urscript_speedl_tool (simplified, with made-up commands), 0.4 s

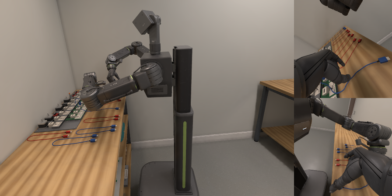R -228 329 1185, 45 88 -18, -36 -1 -93, 60, tips 13 -11 103, 13 88 104, 5 36 63, -8 33 56, -18 32 50. L -367 421 1169, 2 100 3, 13 2 -99, 17, tips 13 -19 104, 13 -60 105, 6 -36 62, -8 -34 55, -18 -33 50. Base. Camera 526, -2 36 93, 100 6 0

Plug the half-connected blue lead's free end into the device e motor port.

right: speedl(in_tool([0.000, 0.000, 0.000, 0.00, 0.00, 0.00]), a=5)
right: rq_move(65)
right: set_thumb([0.000, 0.000, 0.000])
right: set_index([0.000, 0.000, 0.000])
right: set_middle([0.000, 0.000, 0.000])
right: set_ring([0.000, 0.000, 0.000])
right: set_little([0.000, 0.000, 0.000])
left: speedl(in_tool([0.065, 0.017, 0.030, -0.06, 0.64, 0.06]), a=5)
left: rq_move(201)
left: set_thumb([0.000, 0.000, 0.000])
left: set_index([0.000, 0.000, 0.000])
left: set_middle([0.000, 0.000, 0.000])
left: set_ring([0.000, 0.000, 0.000])
left: set_little([0.000, 0.000, 0.000])
set_base([0.000, 0.000, 0.000])
